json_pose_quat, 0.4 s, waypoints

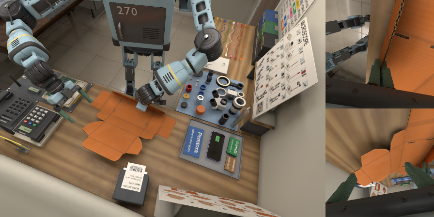R 530 -204 943, 24 55 -80, -94 32 -7, 110. L 403 54 841, -36 -16 -92, 90 -32 -29, 3. Base. Camera 907 141 1612, -53 2 -85, -7 100 7
{"right": {"position": [0.530, -0.204, 0.943], "rotation": [0.274, -0.562, 0.765, 0.156], "gripper": 0.110}, "left": {"position": [0.403, 0.054, 0.841], "rotation": [0.041, -0.789, -0.581, 0.196], "gripper": 0.003}, "base": [0.000, 0.000, 0.000]}

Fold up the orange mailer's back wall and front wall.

{"left": {"position": [0.391, 0.059, 0.843], "rotation": [-0.096, -0.809, -0.570, 0.107], "gripper": 0.006}}
